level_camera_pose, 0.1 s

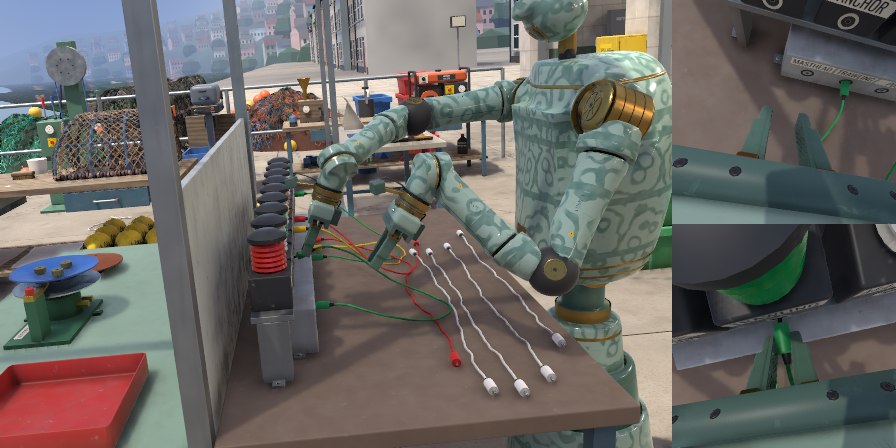R -98 425 1422, -40 91 -2, -4 0 100, 16. L 49 405 1245, -58 81 -2, -5 -1 100, 27. Base. Camera 593, -2 25 97, 100 7 0
R475606606460591498496500600016 L512601561442581498495499600027 B500500500

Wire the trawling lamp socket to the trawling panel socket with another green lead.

R471607606455589497495500600000 L511602561442582498495499600027
